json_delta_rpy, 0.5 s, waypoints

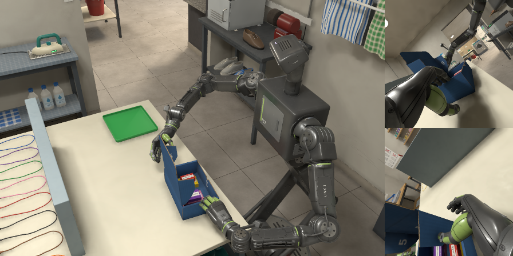R 534 -134 145, 11 95 -29, 89 -23 -39, 65, tips 15 6 124, 21 85 126, 4 85 125, -12 86 122, -27 87 109. L 425 160 56, 10 -69 -71, -10 71 -70, 68, tips 15 -6 124, 21 -87 126, 4 -90 125, -13 -88 121, -27 -87 109. Base. Camera 835 1027 1180, -28 -75 -60, -94 35 0

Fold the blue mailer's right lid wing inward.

{"right": {"position": {"x": 2.1, "y": 38.5, "z": 2.3}, "rotation": {"roll": 0.3, "pitch": 0.0, "yaw": 14.5}, "grip": 0.14, "thumb": {"thumb_x": 1.3, "thumb_y": 35.5, "thumb_z": -5.3}, "index": {"index_x": 0.0, "index_y": -20.7, "index_z": -2.7}, "middle": {"middle_x": 0.0, "middle_y": -13.9, "middle_z": -1.7}, "ring": {"ring_x": 0.0, "ring_y": -7.7, "ring_z": 0.0}, "little": {"little_x": 0.1, "little_y": -7.3, "little_z": 0.0}}, "left": {"position": {"x": -1.0, "y": -1.0, "z": -12.5}, "rotation": {"roll": 2.2, "pitch": 0.9, "yaw": 0.0}, "grip": 0.55, "thumb": {"thumb_x": 0.1, "thumb_y": 0.2, "thumb_z": 0.0}, "index": {"index_x": 1.0, "index_y": 6.0, "index_z": -1.0}, "middle": {"middle_x": 0.0, "middle_y": 19.1, "middle_z": -1.0}, "ring": {"ring_x": 0.0, "ring_y": -0.2, "ring_z": 0.0}, "little": {"little_x": 0.0, "little_y": 0.1, "little_z": 0.0}}, "base": {"forward": 0.0, "left": 0.1, "turn_left": 0.0}}
